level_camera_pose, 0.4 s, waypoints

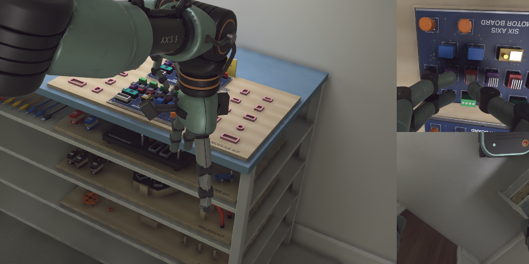R 24 515 668, 0 100 0, -27 0 96, 126, tips 0 -75 146, 12 74 147, -12 74 147. L -30 727 1319, 10 99 -6, -86 11 50, 12, tips 0 14 144, 12 -16 145, -12 -15 146. Base. Camera 1584, 4 55 83, 100 -6 0
R506629417500600500473500596126t500500500i500500500m500500500 L492682580510599494414511550012t500500500i500500500m500500500 B500500500

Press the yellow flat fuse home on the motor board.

L507682582510599494414512549020t500505502i500497501m500497501
